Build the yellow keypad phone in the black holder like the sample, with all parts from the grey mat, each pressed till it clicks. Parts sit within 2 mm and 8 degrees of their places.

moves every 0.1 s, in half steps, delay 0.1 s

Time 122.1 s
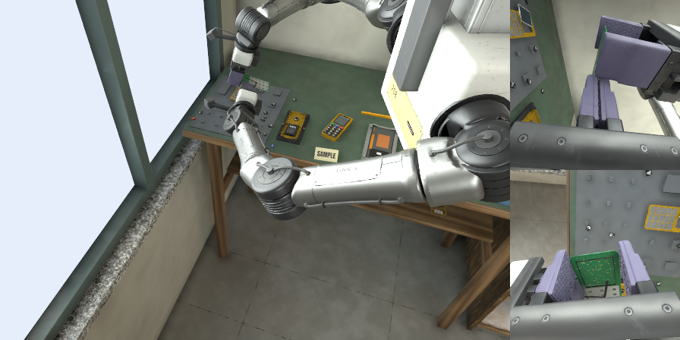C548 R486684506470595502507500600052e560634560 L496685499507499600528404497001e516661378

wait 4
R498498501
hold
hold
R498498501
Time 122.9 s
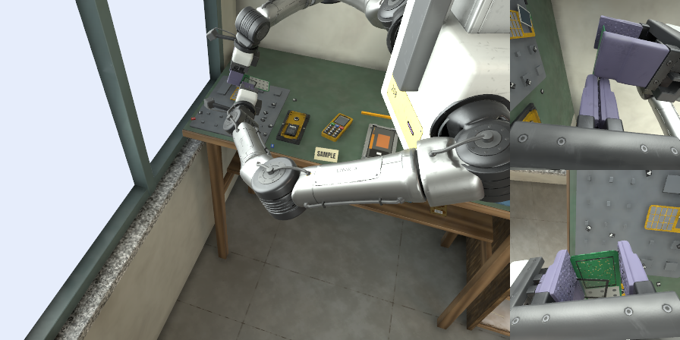C548 R486683506470595502507500600051e560634560 L496685499507499600528404497001e516661378

R496498501
hold
R496496501
R493496503
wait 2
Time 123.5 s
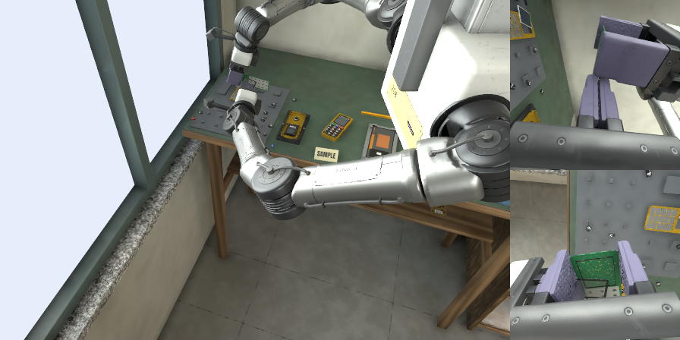C548 R486683506470595502506500600051e560634560 L496685499507499600527404497001e516661378

R493496503
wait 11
R495498503501502502500
hold
hold
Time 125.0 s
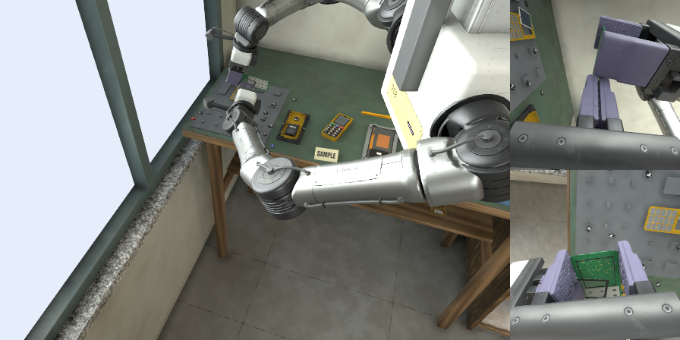C548 R485683506470595502506500600051e560634560 L495685499506499600527404497001e516661379

hold
R493496503
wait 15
R493496503
R491496502
hold
R491496502
R491496504
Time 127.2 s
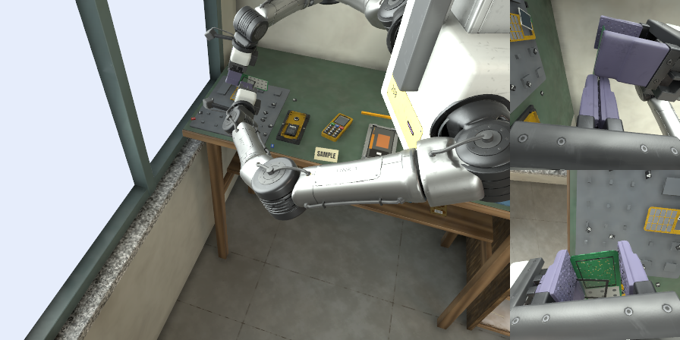C548 R485683506470595502507500600051e559635560 L495685499506499600527404497001e516661378

hold
hold
R491494504
R489494504
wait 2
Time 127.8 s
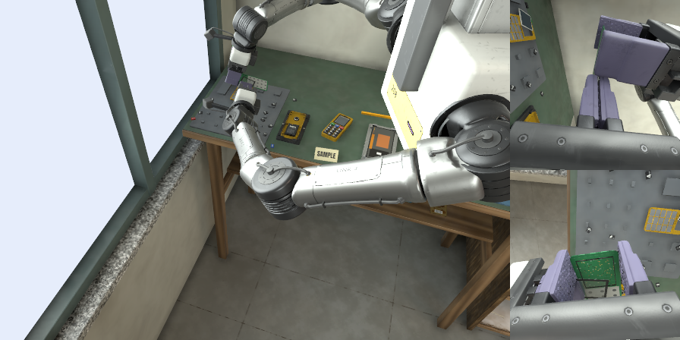C548 R485683506471596502506500600051e559635560 L495685499506499600527404497001e516661379

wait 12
R491496504500502502500
hold
hold
R491494504
hold
hold
hold
hold
hold
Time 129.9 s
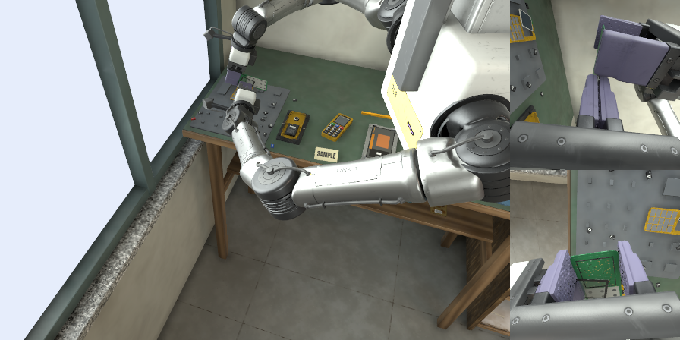C548 R484683506471596502507500600051e559635559 L495685499505499600527404498001e516661378

hold
R491494504501504502500
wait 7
R489494504
hold
hold
hold
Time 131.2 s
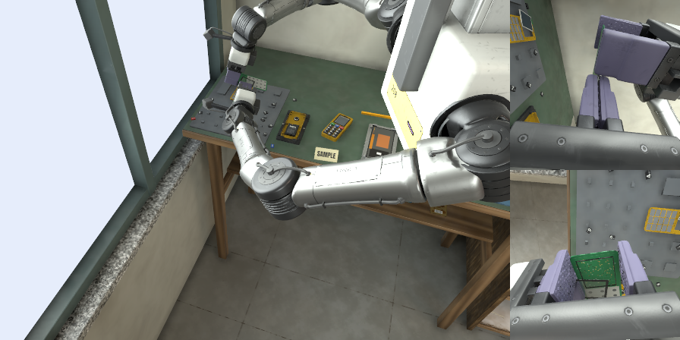C548 R484683506471596502507500600051e559635559 L495685499505499600527404497001e516661378

R488494506
hold
hold
R489494504
hold
R487494505
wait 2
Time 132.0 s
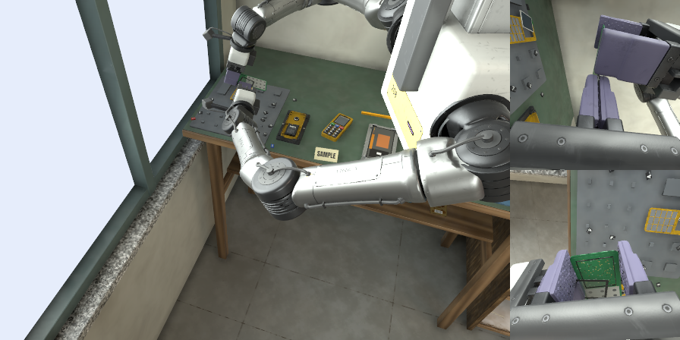C548 R484683506471596502507500600051e558635559 L494685499505499600527404498001e516661378

hold
hold
hold
hold
hold
L516504500
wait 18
R488494506499504504500
hold
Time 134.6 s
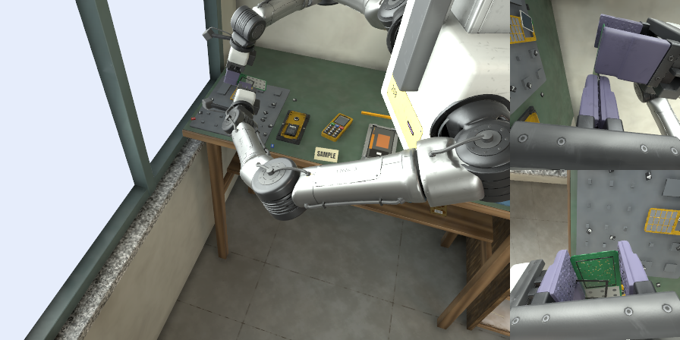C548 R484683506471596502507500600051e558635559 L494685499505499600527404498001e516661378

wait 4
R487492505
hold
hold
R487494505
hold
hold
R487492505
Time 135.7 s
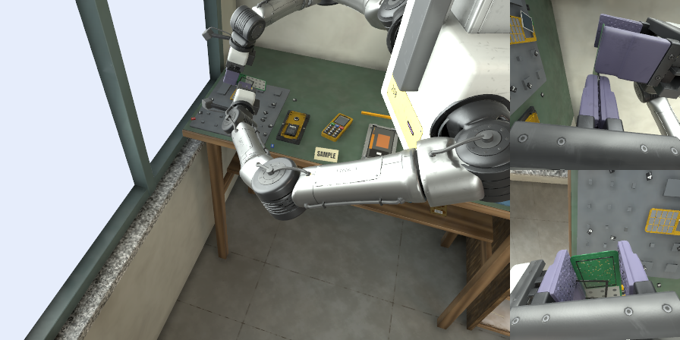C548 R483683506471596502507501600051e558635559 L494685499505499600527404498001e516661378

hold
R484492507
hold
hold
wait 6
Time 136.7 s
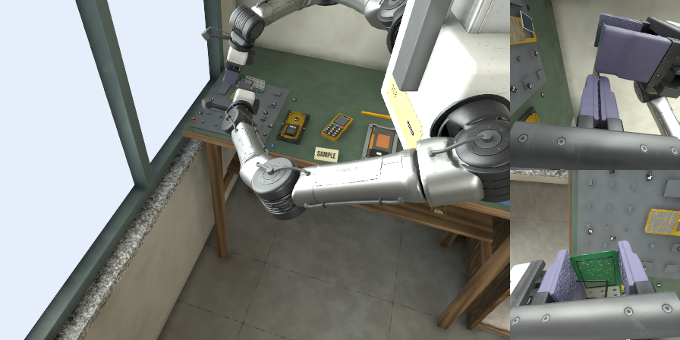C548 R483683506471596501507501600051e558635559 L494685499505499600527404498001e516661379

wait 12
R487494505501504504500
hold
hold
hold
hold
hold
hold
hold
hold
hold
R488492506501504504500
hold
hold
R488494506
hold
hold
hold
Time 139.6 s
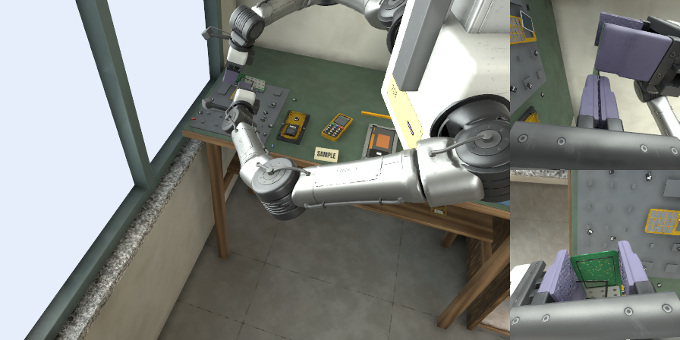C548 R483683506471596502508501600051e558635559 L494685499505499600527404498001e516661378

hold
hold
hold
R490494506
hold
hold
R488494506
hold
hold
hold
hold
R488494506501504504500
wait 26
R488494506
hold
hold
hold
hold
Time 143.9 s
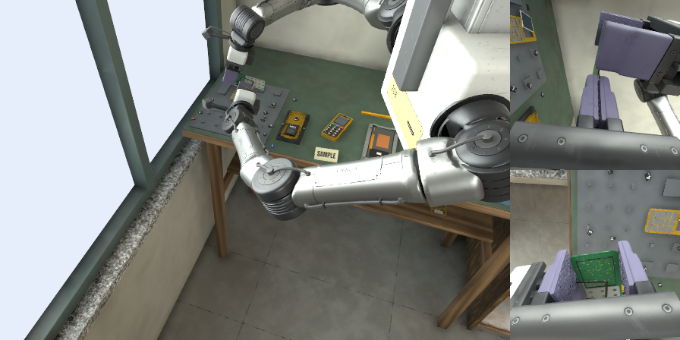C548 R483683506471596502509501600051e558635559 L494685499505499600527404498001e516661378

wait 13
R488494506501504502500
hold
hold
hold
hold
hold
hold
hold
hold
hold
hold
hold
hold
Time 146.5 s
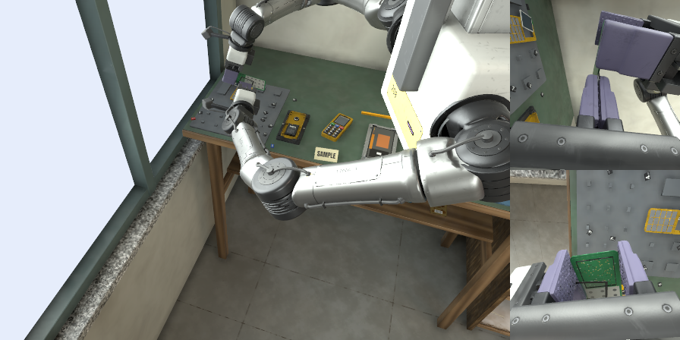C548 R483683507471596502510501600051e558635559 L494685499505499600527404498001e516661378

hold
hold
hold
hold
hold
hold
hold
R488494506
hold
hold
hold
hold
hold
hold
hold
hold
hold
hold
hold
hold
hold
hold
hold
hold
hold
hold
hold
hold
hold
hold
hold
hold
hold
R488494506501504504500
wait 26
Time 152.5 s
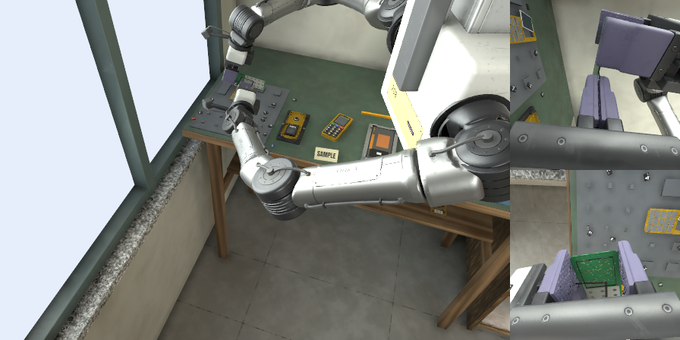C548 R482683507471596502510501599051e558635559 L494685499505499600527404498001e516661378

hold
hold
hold
R488494506
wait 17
R488494506
hold
hold
hold
hold
R490494506499504504500
hold
hold
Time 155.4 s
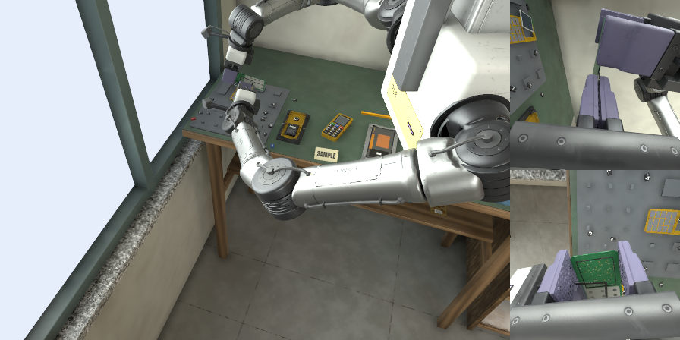C548 R482683507471596502511501599051e558635559 L495685499505499600527404498001e516661379

R488494506
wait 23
R488494506
hold
hold
hold
hold
hold
hold
hold
hold
hold
hold
hold
hold
hold
hold
hold
hold
hold
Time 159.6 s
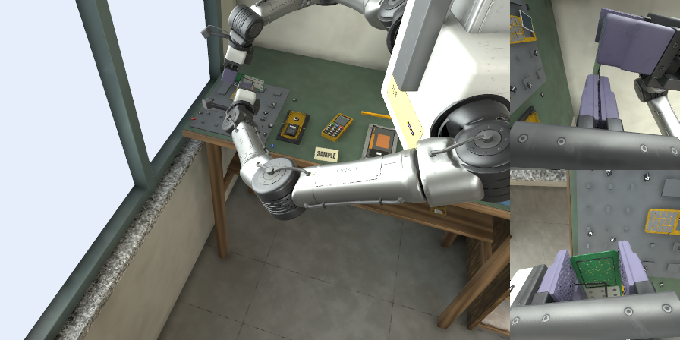C548 R482683507471596502511502599051e558635559 L495685499505499600527404498001e516661378

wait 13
R488494506
hold
hold
hold
hold
hold
hold
hold
R490494506501504502500
hold
R488494506
hold
hold
hold
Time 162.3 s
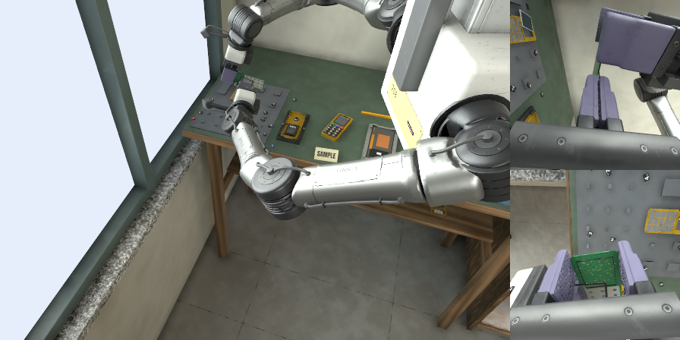C548 R482683507471596502512502599051e558635559 L494685499505499600527404498001e516661379

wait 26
R488494506
hold
hold
hold
hold
hold
R490494506501504504500
hold
hold
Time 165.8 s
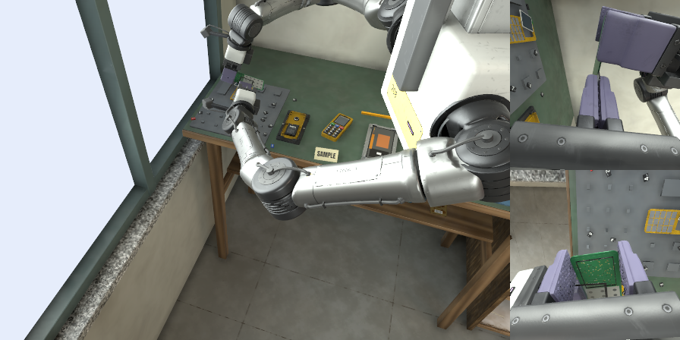C548 R482683507471596502512502599051e558635559 L495685499505499600527404498001e516661379

hold
hold
hold
hold
hold
hold
hold
hold
R488494506
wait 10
Re498492501
hold
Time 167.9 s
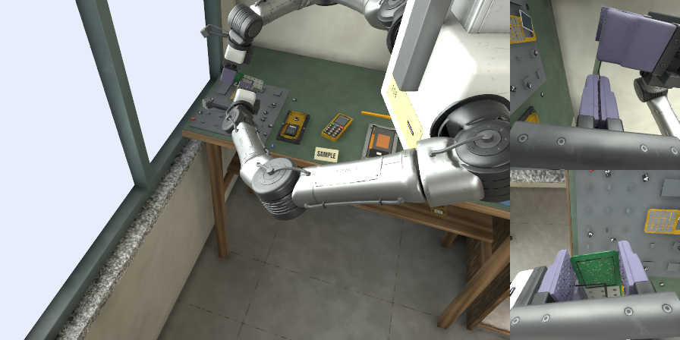C548 R482682507471596502513502599051e558635559 L494685499505499600527404498001e516661379

hold
hold
hold
hold
hold
hold
hold
R488494506
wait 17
R488494507
hold
hold
hold
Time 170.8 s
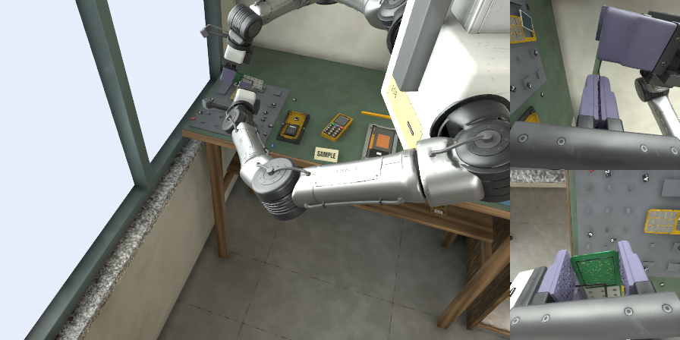C548 R481682508471596502513502599051e557634559 L495685499505499600527404498001e517661379

hold
hold
hold
hold
hold
hold
hold
hold
hold
hold
hold
hold
hold
hold
hold
R488494506501504504500
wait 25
R488494506
hold
hold
hold
hold
hold
hold
hold
hold
hold
hold
hold
hold
hold
hold
hold
R488494507
hold
hold
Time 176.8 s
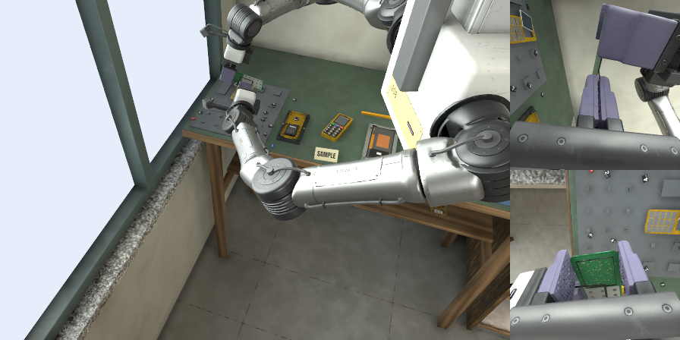C548 R481682508471596502514502599051e557634559 L494685499505499600527404498001e516661378

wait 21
R488494506
hold
hold
hold
hold
hold
hold
hold
hold
hold
hold
hold
hold
hold
hold
hold
hold
hold
hold
R488494506
hold
hold
hold
hold
hold
hold
hold
hold
hold
hold
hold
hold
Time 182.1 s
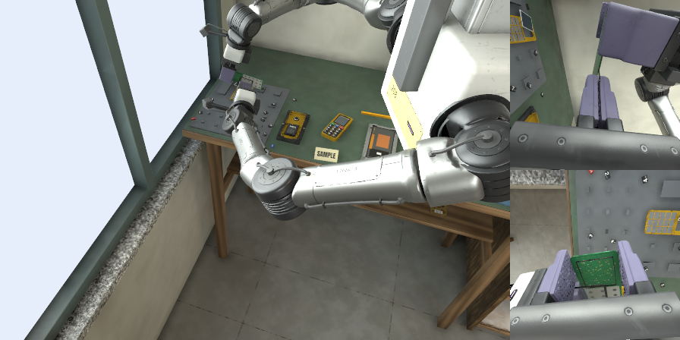C548 R481682508471596502514502599051e557634559 L495685499505499600527404498001e516661379

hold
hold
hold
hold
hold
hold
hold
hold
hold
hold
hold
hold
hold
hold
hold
R488496506
hold
hold
hold
hold
hold
hold
hold
hold
hold
hold
hold
hold
hold
hold
R488494506
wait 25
R488496506
hold
hold
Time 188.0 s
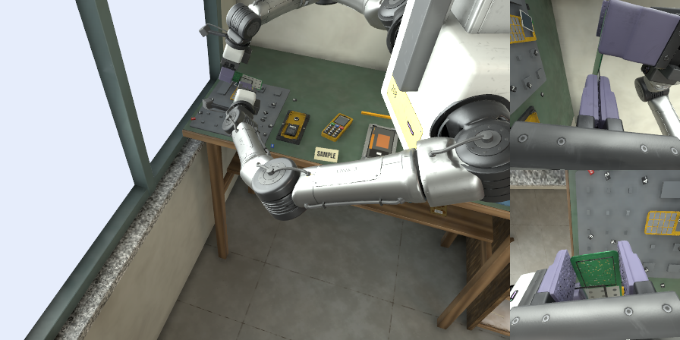C548 R480682508471596502514502599051e557635559 L495685499505499600527404498001e517661378

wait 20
R488494506
hold
hold
hold
hold
hold
hold
hold
hold
hold
hold
hold
hold
hold
hold
hold
hold
hold
hold
R488496506
hold
hold
hold
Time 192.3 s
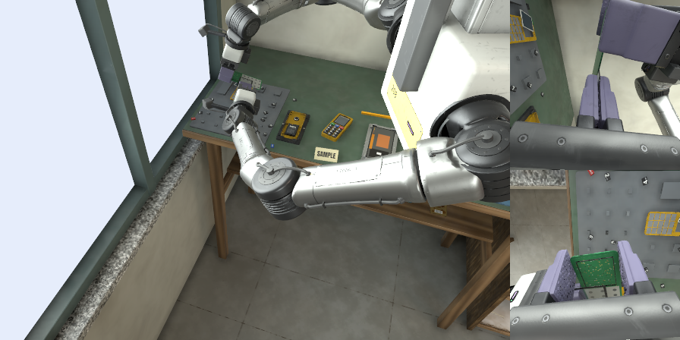C548 R480682508471596502514502599051e557635559 L495685499505499600527404498001e516661379

hold
hold
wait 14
R488496506
R488496506501502502500
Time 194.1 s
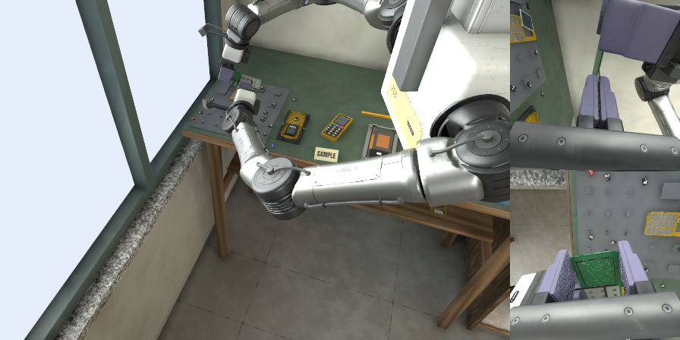C548 R480682508471596502514502599051e557635559 L495685499505499600527404498001e516661379

hold
hold
hold
hold
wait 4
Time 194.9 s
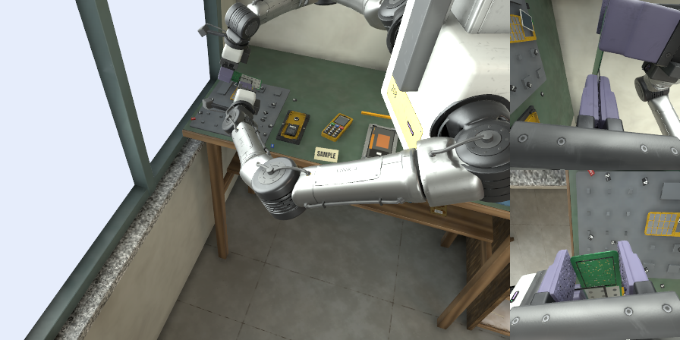C548 R480682508471596502514502599051e557635559 L495685499505499600527404498001e516661379

hold
hold
hold
hold
hold
hold
hold
R488496506
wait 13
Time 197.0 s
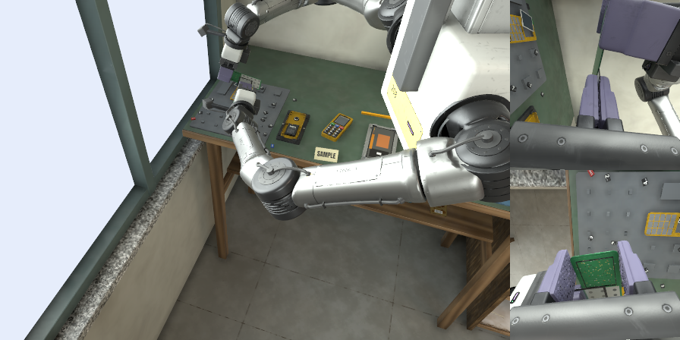C548 R479682508471596502514502599051e556635558 L495685499505499600527404498001e516661379

hold
hold
hold
R500500500
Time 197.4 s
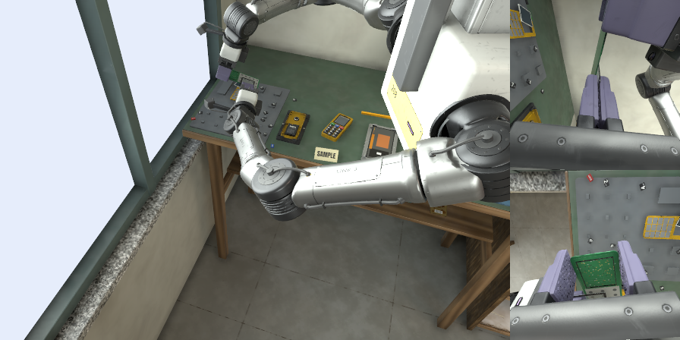C548 R478682509470595503515502599051e556635558 L496685499507499600527404497001e516661378

hold
hold
R502502511
R502504525
R504504546
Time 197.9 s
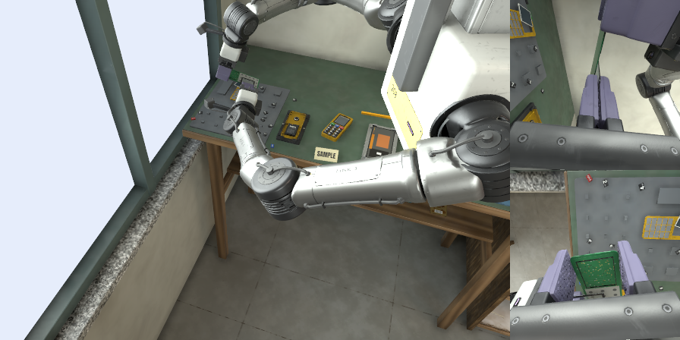C548 R478682510470595503515502599051e556635559 L496685499507499600528404497001e516661378

R507504557500502500500
R513502548500508500500
R521502534499518498500
R535500533499536494500 L500500500500500498500
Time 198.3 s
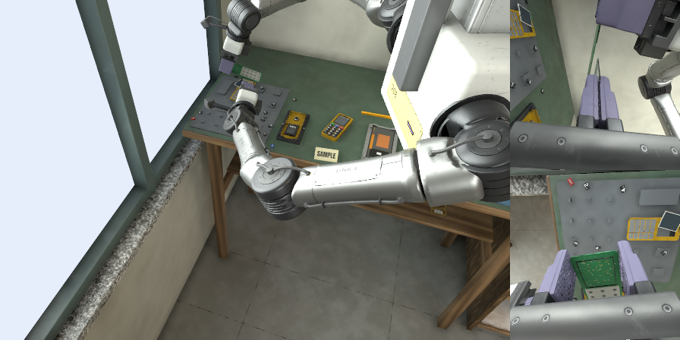C548 R480683520470595504518502598051e562631561 L496685499507499600527404497001e516661378

R549502546498552491500
R561508557496564489500 L500500500499500496500
R568518563494570488500 L500500500500500492500
R569534563492570490500 L500500500500500490500
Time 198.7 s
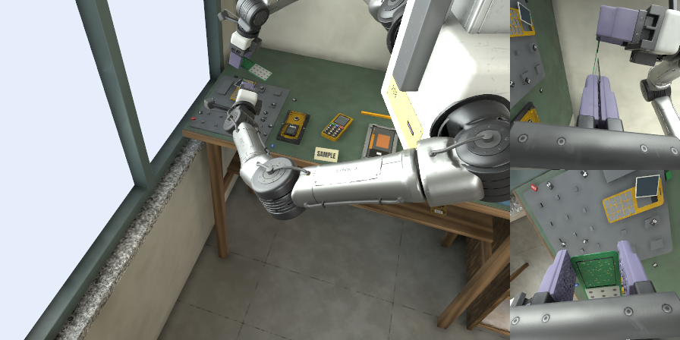C548 R491684530479597511555502584051e569626564 L496685499507500600525403498001e516661378

R568552563492570490500 L500500500499500487500
R568570561492570492500 L500500500499500485500
R566580560491572494500 L500500500499500485500
R568584561489572495500 L500500500499500485500
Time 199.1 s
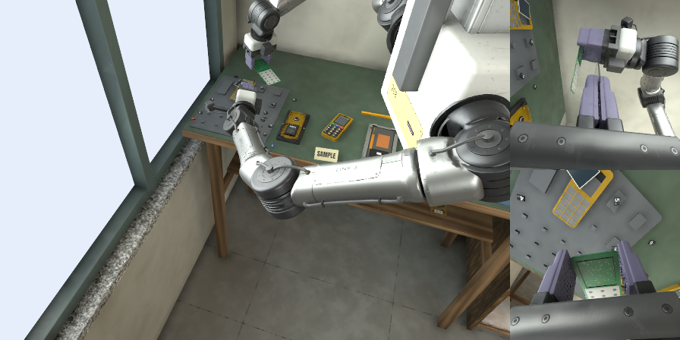C548 R506696542492599513589502546051e578619566 L496685499507499600516401498001e516660378

R568586561489570495500 L500500500499500487500
R566586560488570497500 L500500500499500487500
R563584556488568499500 L500500500499500487500
R555576548490558500500 L500500500501500488500
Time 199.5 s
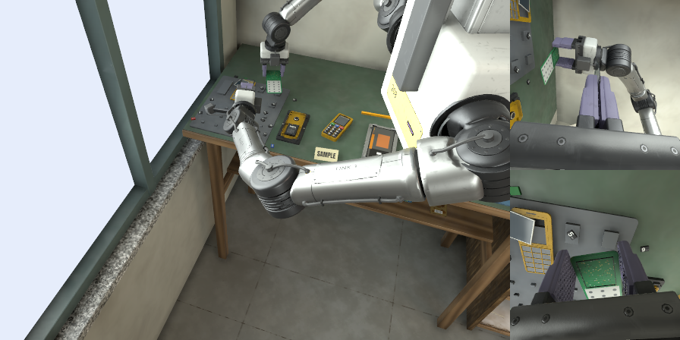C548 R520714555499600506600501495051e582617567 L496685499507499600506400499001e516660378

R540564538494544501500 L500500500500500490500
R524544522496526501500 L500500500499500494500
R510528509498512501500
R501514502 L500500500500500498500
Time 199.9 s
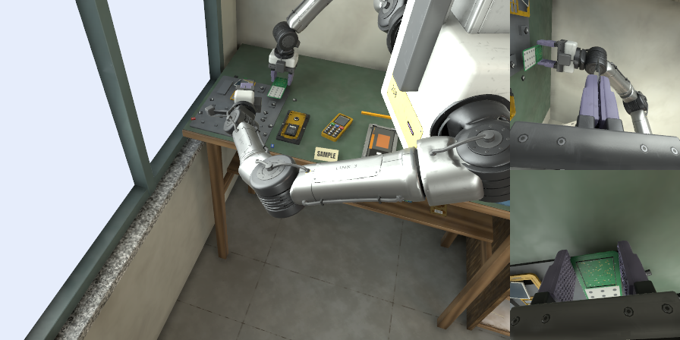C548 R527726562500600501595500468051e582619567 L496685499507499600500400499001e515659379

hold
hold
hold
R500504500
R500510500
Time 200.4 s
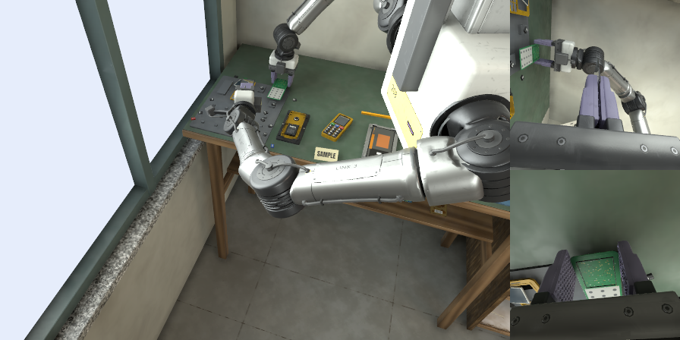C548 R527727562500600501595501468051e582620566 L496685499507499600499400499001e515659379

R500514500
R500512500
R500508500
R500504500500500500514
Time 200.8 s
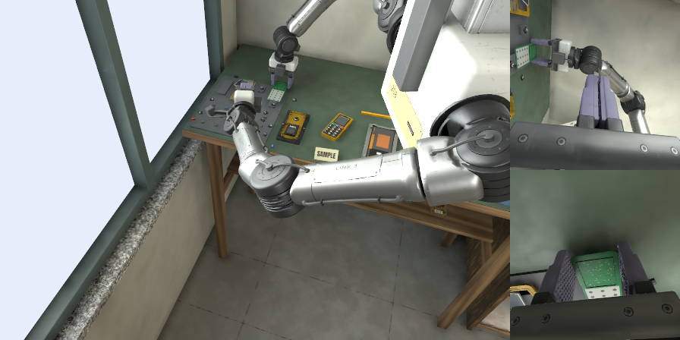C548 R528730562500600501595501468051e581621566 L496685499507499600499400499001e515659379

R500500500500500500504
hold
hold
R500500500
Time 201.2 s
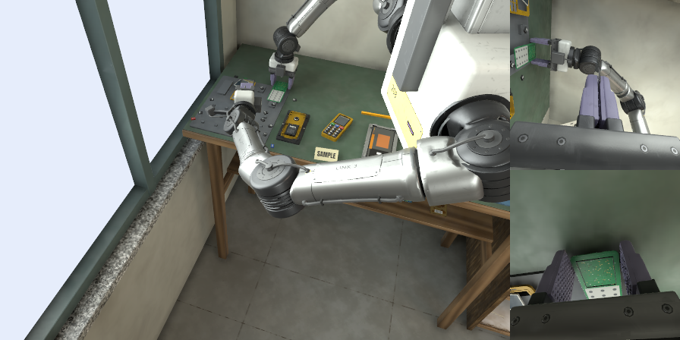C548 R528730562500600501595501468059e581621566 L496685499507499600499400499001e515659379

hold
hold
hold
hold
R500482500
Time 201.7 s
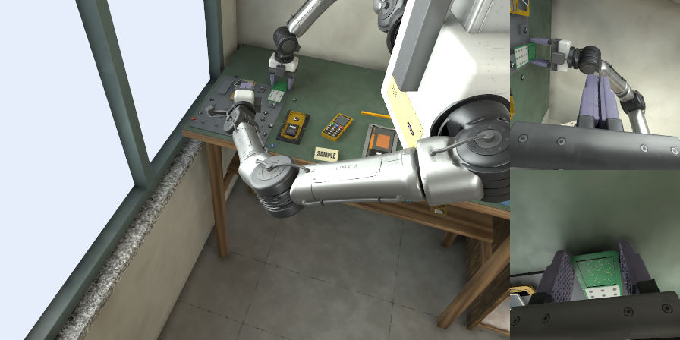C548 R528730562500600501595501468055e581621566 L496685499507499600499400499001e515659379

R499466498500500500506
R495462487
R491470469
R485484449
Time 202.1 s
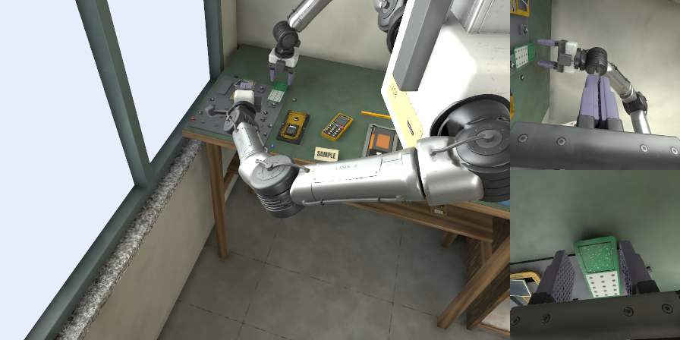C548 R527724560500600501595501467056e582618567 L496685499507499600499400499001e515659379

R481498440498500500500
R484506453
R491510475
hold
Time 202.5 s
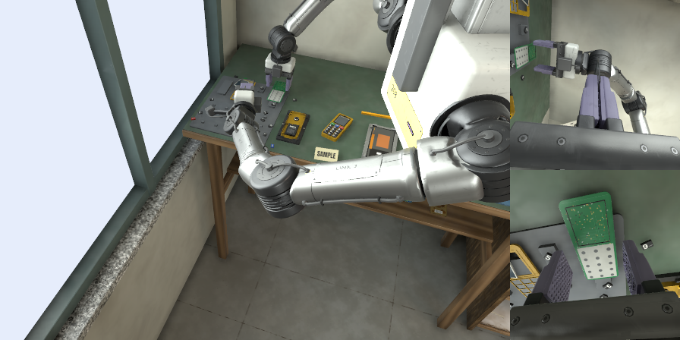C548 R524723550500600500595500468061e581620566 L496685499507499600499400499001e515659379

hold
hold
hold
R500510500500498500500
R500520502
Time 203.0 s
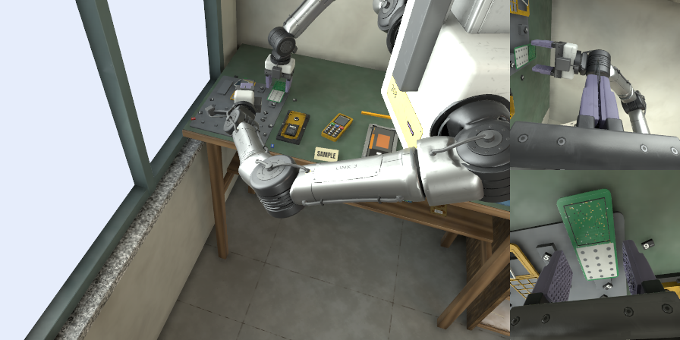C548 R523724550500600500595500468061e580621566 L496685499507499600499400499001e515659379

R500522500
R502518500
R502514500
R500508500
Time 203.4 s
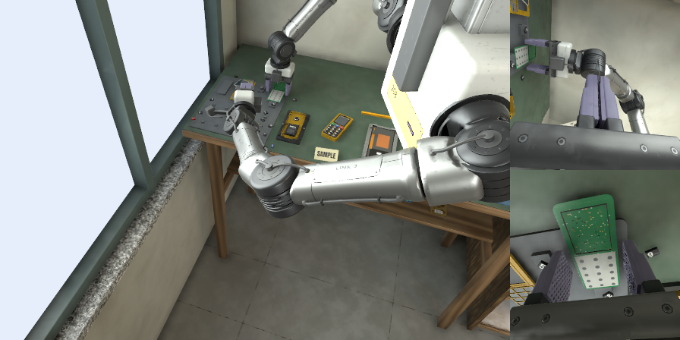C548 R524728550500600500595500468061e579624566 L496685499507499600499400499001e515659379

hold
R500500500
R500500500500500500485
hold
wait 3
